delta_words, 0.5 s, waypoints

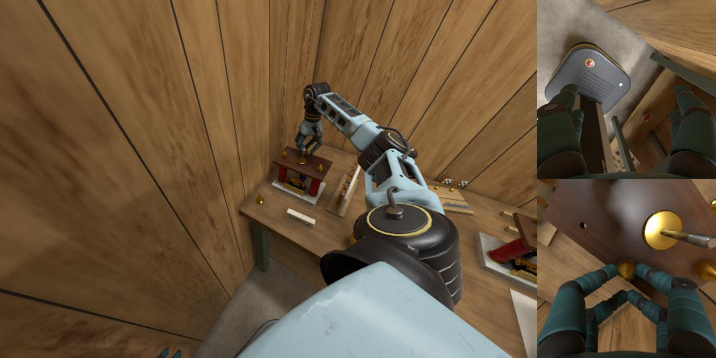R 158 441 615, 0 100 0, -99 0 -16, 17, tips 18 -16 130, 19 17 130, -19 7 127, -19 -5 127. L -254 665 -57, 21 92 33, 4 -34 94, 112, tips 19 66 131, 19 -66 131, -19 -66 131, -19 66 131. Base. Head -42 45. Camera 1374, 0 71 71, 100 0 0

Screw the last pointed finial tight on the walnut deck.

R right 15 up 1 near 5 tipnear 1 cw 51 close 15t500514495i500480491m500488494r500512494 L right 0 tipaway 0 B500500500
